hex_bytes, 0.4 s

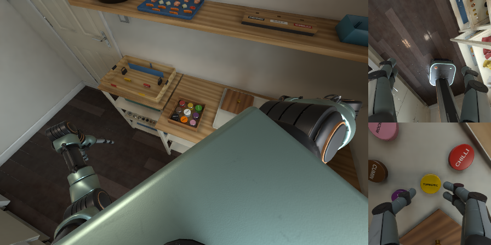R 558 770 411, -1 100 -1, -92 -1 -40, 54, tips 0 -36 145, 12 35 146, -12 35 146. L -480 678 198, 0 100 0, 82 0 58, 126, tips 0 75 145, 12 -74 147, -12 -74 147. Base. Camera 1684, 0 88 48, 100 0 0

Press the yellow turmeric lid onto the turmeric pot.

7F480F7FC80080080092B8008008008008008008008008008047FF803800800800000800800800800800800800800800800800800
